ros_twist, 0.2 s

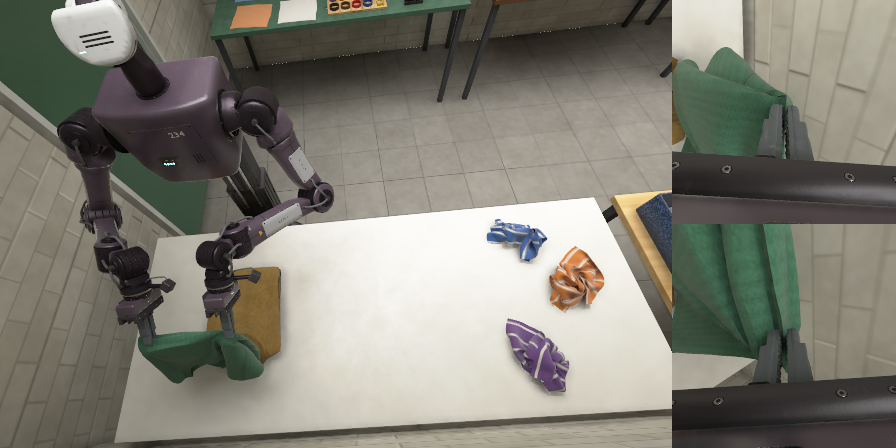R 565 -115 1197, 76 -1 -65, 65 -1 76, 6. L 568 95 1196, 76 -1 -65, 65 -1 76, 3. Base. Camera 708 428 2014, -45 -4 -89, 7 99 -9

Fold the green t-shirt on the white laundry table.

right_twist: {linear: {x: -0.104, y: 0.003, z: -0.069}, angular: {x: 0.00, y: 0.14, z: -0.01}}
right_gripper: {position: 0.004}
left_twist: {linear: {x: -0.104, y: 0.001, z: -0.070}, angular: {x: 0.02, y: 0.17, z: -0.02}}
left_gripper: {position: 0.001}
cmd_vel: {linear: {x: 0.000, y: 0.000}, angular: {z: 0.00}}
